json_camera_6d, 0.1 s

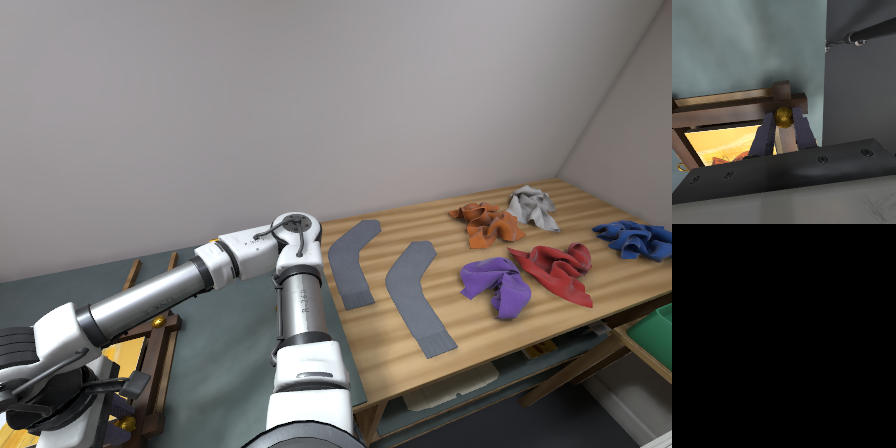R -345 323 404, 1 77 64, 39 59 -71, 25. Base. Camera 1426, 0 -77 -64
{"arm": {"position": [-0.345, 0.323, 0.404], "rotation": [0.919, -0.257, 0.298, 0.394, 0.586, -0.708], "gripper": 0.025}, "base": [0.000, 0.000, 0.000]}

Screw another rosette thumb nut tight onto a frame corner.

{"arm": {"position": [-0.342, 0.325, 0.407], "rotation": [0.919, -0.257, 0.298, 0.394, 0.587, -0.708], "gripper": 0.000}, "base": [0.000, 0.000, 0.000]}
